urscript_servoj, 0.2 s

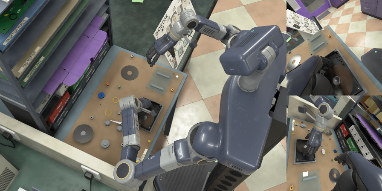R joints 72 56 -67 121 76 -88 -13, 393 -196 1106, 0 0 -100, 64 76 0, 96, tips 15 -12 123, 21 106 124, 4 106 125, -13 107 122, -28 104 102. L joints 32 58 -96 89 80 -66 -36, 376 20 917, -13 18 -98, 5 98 17, 96, tips 15 12 123, 21 -105 124, 4 -102 125, -13 -104 122, -28 -101 104. Torso joints 692. Base. Camera 129 654 2359, 18 -45 -88, -91 -42 3
servoj([1.2485, 0.9709, -1.1648, 2.1075, 1.3301, -1.5421, -0.2188]) # right
rq_move(0) # right
set_thumb([0.015, -0.012, 0.123]) # right
set_index([0.021, 0.106, 0.124]) # right
set_middle([0.004, 0.106, 0.125]) # right
set_ring([-0.013, 0.107, 0.122]) # right
set_little([-0.028, 0.104, 0.102]) # right
servoj([0.5632, 1.0151, -1.6736, 1.5547, 1.3938, -1.1484, -0.6197]) # left
rq_move(0) # left
set_thumb([0.015, 0.012, 0.123]) # left
set_index([0.021, -0.105, 0.124]) # left
set_middle([0.004, -0.102, 0.125]) # left
set_ring([-0.013, -0.104, 0.122]) # left
set_little([-0.028, -0.101, 0.104]) # left
set_torso([0.692])
set_base([0.000, 0.000, 0.0000])

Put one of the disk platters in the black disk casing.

servoj([1.2475, 0.9717, -1.1639, 2.1052, 1.3312, -1.5420, -0.2196]) # right
servoj([0.5540, 1.0163, -1.6762, 1.5488, 1.3912, -1.1520, -0.6144]) # left
set_thumb([0.015, 0.010, 0.124]) # left
set_middle([0.003, -0.111, 0.125]) # left
set_little([-0.028, -0.103, 0.104]) # left
set_base([0.000, 0.000, -0.0002])
